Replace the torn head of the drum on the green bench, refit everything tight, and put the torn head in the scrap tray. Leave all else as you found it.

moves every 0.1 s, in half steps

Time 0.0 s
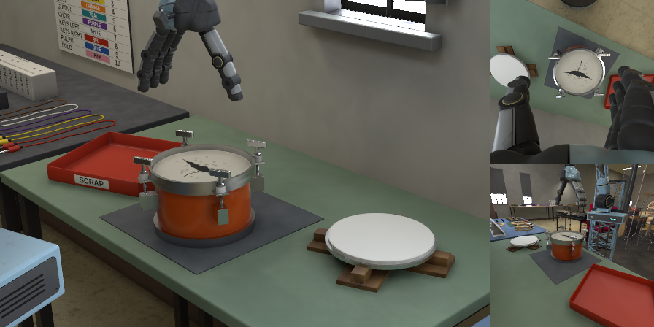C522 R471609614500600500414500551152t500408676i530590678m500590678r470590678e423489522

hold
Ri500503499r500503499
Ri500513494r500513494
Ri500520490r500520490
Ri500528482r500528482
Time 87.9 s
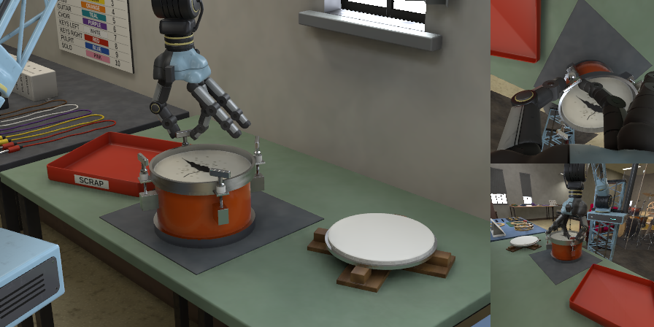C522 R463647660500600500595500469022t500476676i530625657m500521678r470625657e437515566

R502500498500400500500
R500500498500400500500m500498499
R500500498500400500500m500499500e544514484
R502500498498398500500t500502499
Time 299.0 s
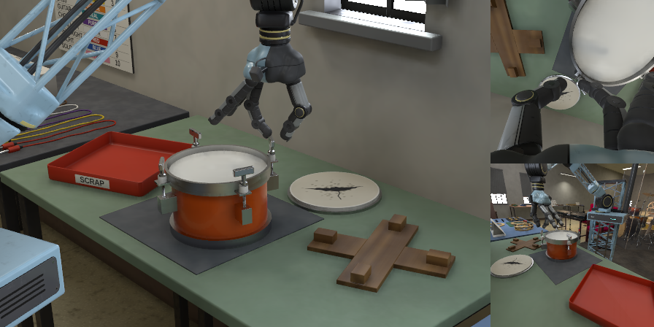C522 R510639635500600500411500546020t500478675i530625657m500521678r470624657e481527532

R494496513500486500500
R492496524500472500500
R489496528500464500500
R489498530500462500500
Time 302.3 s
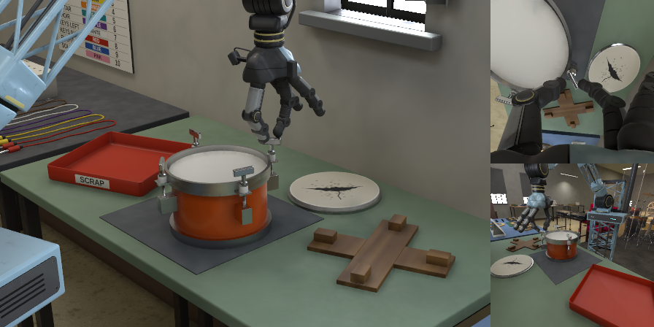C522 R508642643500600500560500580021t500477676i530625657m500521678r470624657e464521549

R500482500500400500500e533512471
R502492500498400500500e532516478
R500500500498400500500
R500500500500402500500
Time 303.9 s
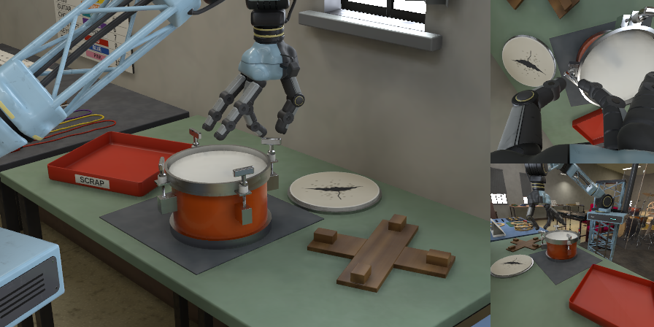C522 R508641643500600500414500449021t500477676i530625657m500521678r470624657e489539533

R500534500500476500500e498504511
R500528500500546500500e475478521
R498514500500590500500
R498506500500600500500
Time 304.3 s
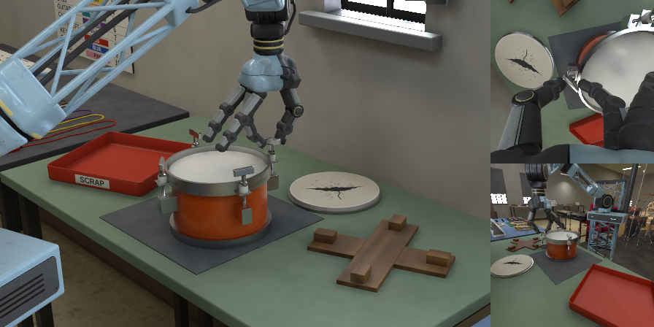C522 R507646643500600500408500461021t500476676i530625657m500521678r470624657e487537536

R502502498500600500500t500501499
R498498498500600500500
R500498498500600500500e472476515
R500498500502598500500
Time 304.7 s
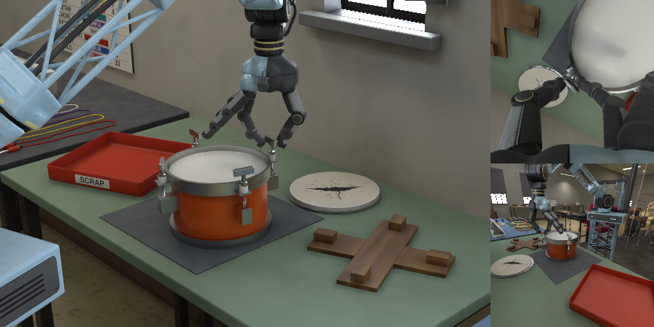C522 R508647643500600500404500529021t500476676i530625657m500521678r470624657e480531540

R500500500500598500500
R498498500500598500500
R498498500500600500500t500501500
R498500498500600500500
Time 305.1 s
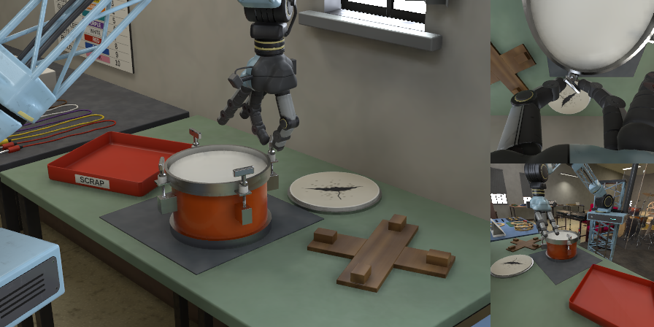C522 R508647643500600500445500583021t500477676i530625657m500521678r470624657e474527544

R498500500500598500500e471484520
R500500500500598500500
R500498500500598500500
R498498500500600500500t500501500
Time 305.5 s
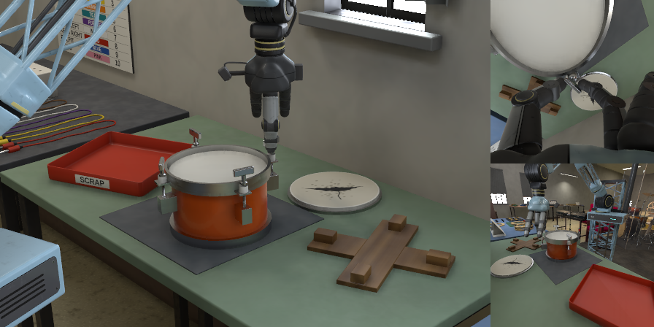C522 R508647643499600500511500599021t500477676i530625657m500521678r470624657e467523549

R498500500500600498500
R500500500500602498500e467488520
R500498500500602500500
R502500500500602500500
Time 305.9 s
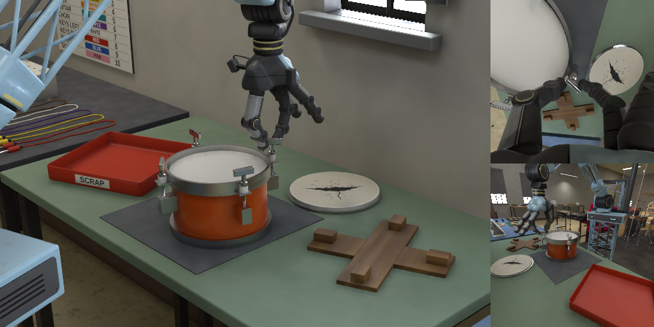C522 R508647643500600500573500569020t500477676i530625657m500521678r470624657e461521553

R500492500500548500500
R498480500500472500500
R502470498500418500500t500499500
R502468498500402500500
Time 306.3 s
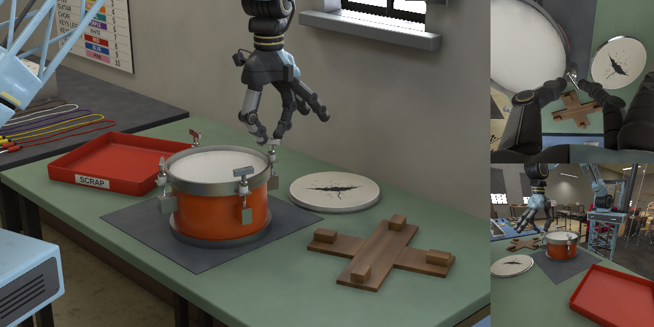C522 R508644643500600500577500564020t500478676i530625657m500521678r470624657e460520553

R500472500500400500500
R500482500500400500500e533506469
R502494500500400500500
R500500500500398500500
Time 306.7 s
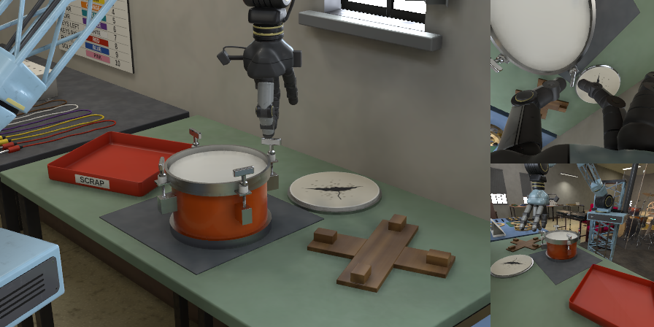C522 R508639643500600500510500600021t500477676i530625657m500521678r470624657e466521547

R500502500500398500500
R500500500500400500500
R500500500498402500500e537522479
R500500500498402500500
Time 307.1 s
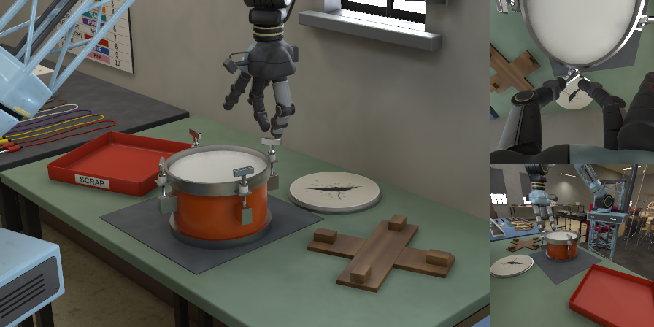C522 R508639643500600500443500582021t500477676i530625657m500521678r470624657e472524543

R500500500500402500500
R500500500500402500500
R498500500500402500500
R500502500500404500500
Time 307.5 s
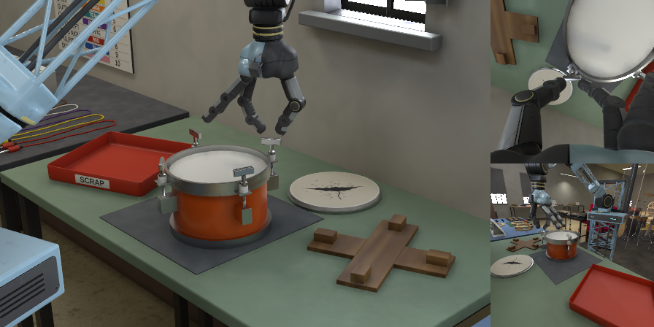C522 R508639643500600500404500527021t500477676i530625657m500521678r470624657e478528539

R500502500498404500500e535532481
R500500500498404500500
R500508500500402500500
R500520500500402502500
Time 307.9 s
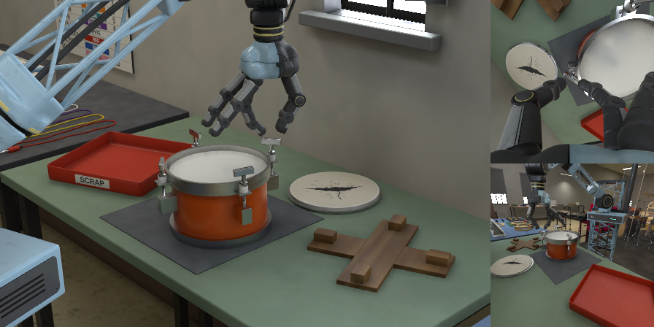C522 R508640643500600500408500461021t500477676i530625657m500521678r470624657e485534535

R500530498500414500500
R502522500500448500500
hold
R498498500
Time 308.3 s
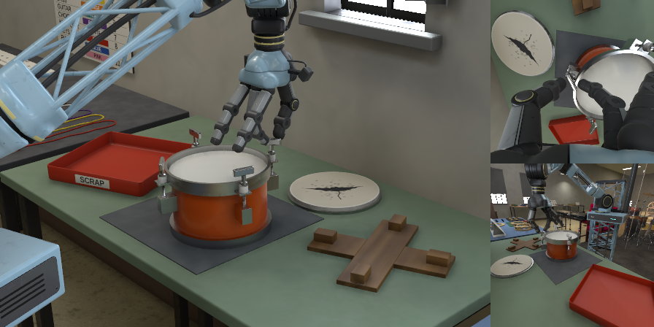C522 R508644643500600500431500428021t500477676i530625657m500521678r470624657e489539534

hold
hold
R500506500500526500500
R500516500500562500500e490492512
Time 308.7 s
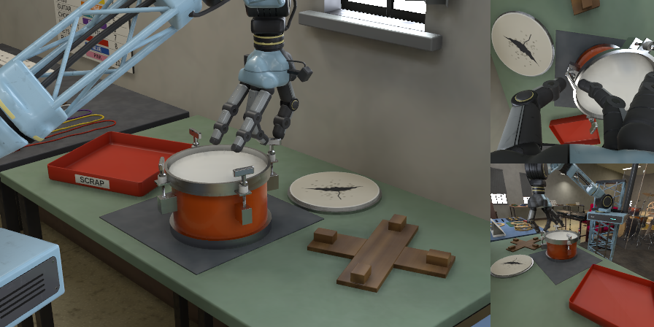C522 R508644643500600500427500432021t500477676i530625657m500521678r470624657e488539534

R500518500500590500500e483486517
R500510500500598500500
R500500498500598500500t500501500
R498498500500598500500
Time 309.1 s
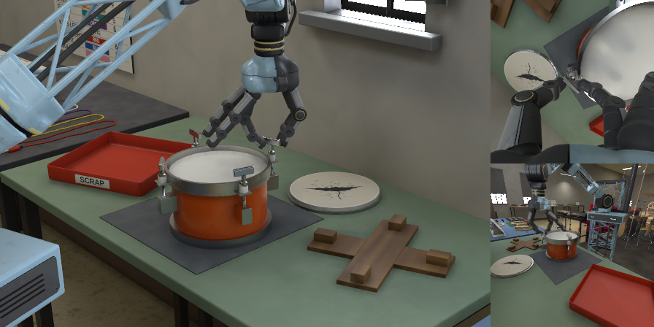C522 R508647643500600500401500490021t500476676i530625657m500521678r470624657e484535538

R500500500500600500500
R500500500500600500500e471476518
R500498498500598500500
R498500498500598500500t500502500
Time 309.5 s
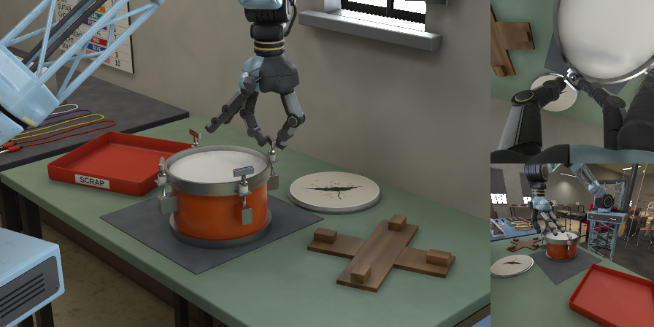C522 R508647643500600500417500556021t500477676i530625657m500521678r470624657e478529542

R498500500500598500500
R498500500500600500500
R500498500502600500500t500501499e469482518
R500498500500598500500
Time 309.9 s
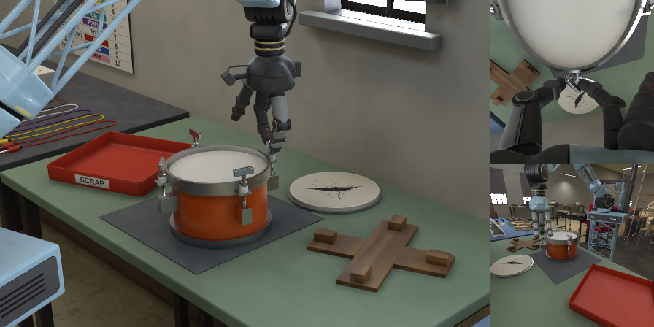C522 R508647643500600500472500596020t500477676i530625657m500521678r470624657e471525547

R500500500500598500500
R498498502500598500500
R498500500500600500500
R500500498500602500500e469486520
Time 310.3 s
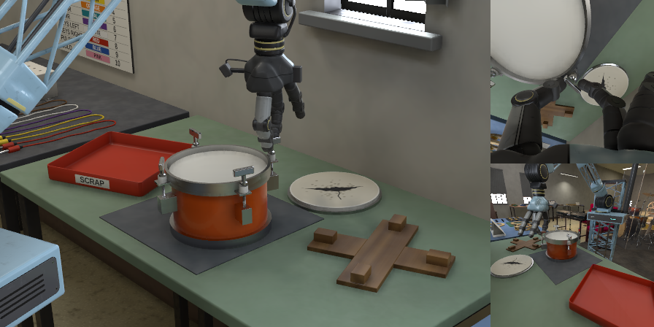C522 R508647643500600500531500595020t500477676i530625657m500521678r470624657e464522551

R500500500500604498500
R500498500500604498500
R498494500500566500500
R500482498500492500500
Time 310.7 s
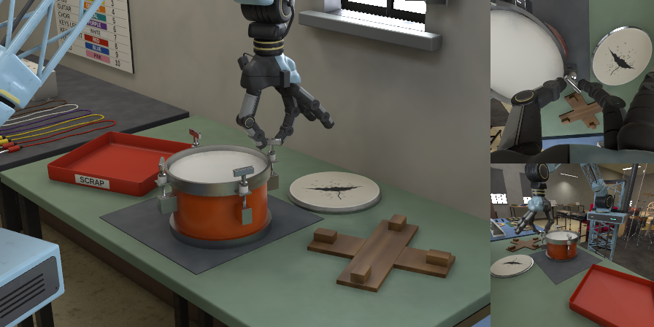C522 R508647643500600500586500552020t500477675i530625657m500521678r470624657e458520556

R502472498500428500500
R502468500500402500500t500500501e528500466
R500470500500400500500e530502466
R500480498500400500500e531506470
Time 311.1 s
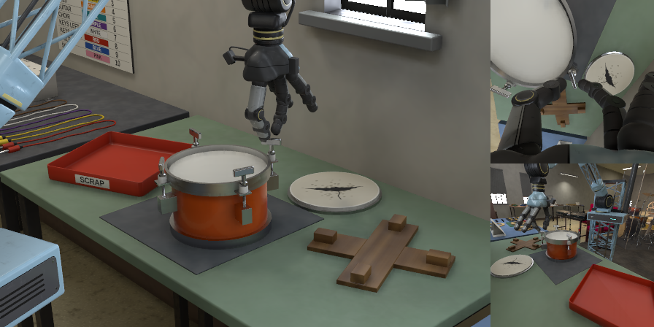C522 R508641643500600500547500589020t500477676i530625657m500521678r470624657e462520550

R500490500500398500500e532512476
R500500500498398500500
R502502500498398500500
R500500500500400500500
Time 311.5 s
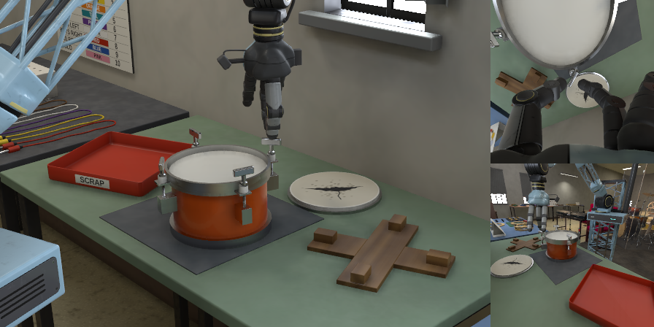C522 R508640643500600500478500597020t500477676i530625657m500521678r470624657e468522545

R500500500500402500500
R500502500500402500500e537522479
R500502500500402500500
R500500500500402502500
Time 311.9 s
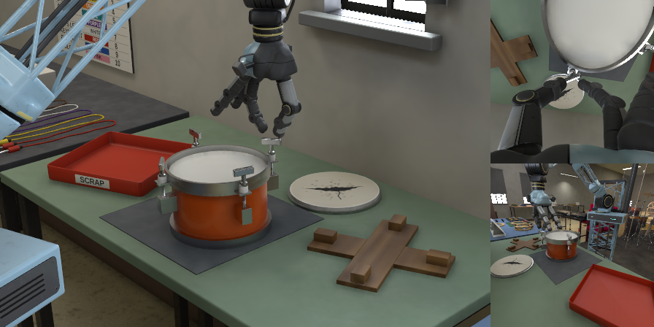C522 R508640643500600500421500561020t500477676i530625657m500521678r470624657e475526541

R500500500498404500500
R500500500498404500500
R500500500500402500500e533528482
R500500500500402500500
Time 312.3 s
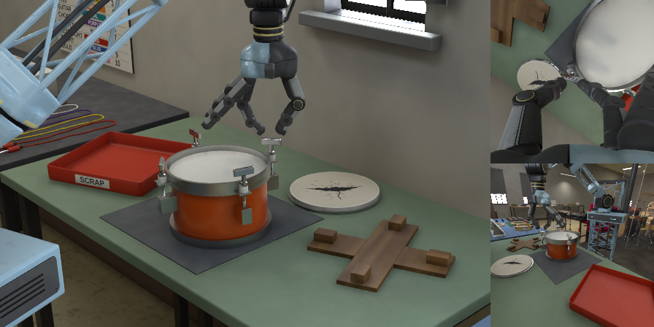C522 R508640643500600499400500506020t500477676i530625657m500521678r470624657e481531538

R500506500500402500500
R500518500500404500500
R500530500500416500500e537542489
R502534500500478500500
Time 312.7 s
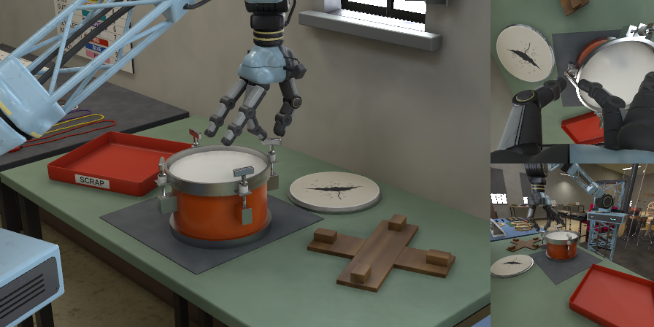C522 R508643643500600500422500437020t500477676i530625657m500521678r470624657e487537535

R498530500500546500500
R496516501500588500500
R498506500500598500500t500500499
R502500498500600500500
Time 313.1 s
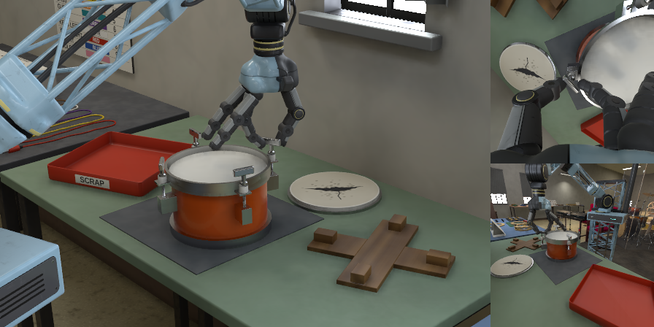C522 R508647643500600500403500477020t500477676i530625657m500521678r470624657e484535538

R500498498500600500500e470474516
R498498498500600500500
R500500500500600500500
R500498500500600500500
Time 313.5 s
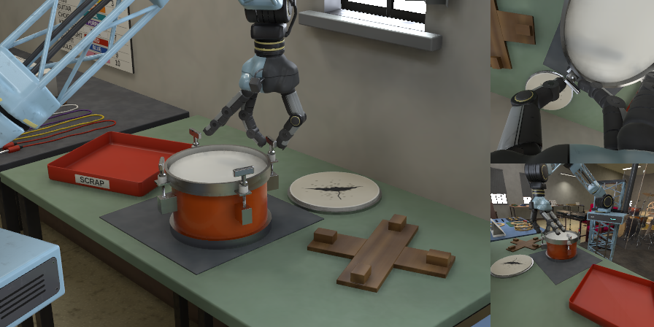C522 R508647643500600500411500545021t500476676i530625657m500521678r470624657e478530542

R500498500500598500500
R500498500500598500500t500501500e471480518
R498500500500598500500
R498500500500598498500
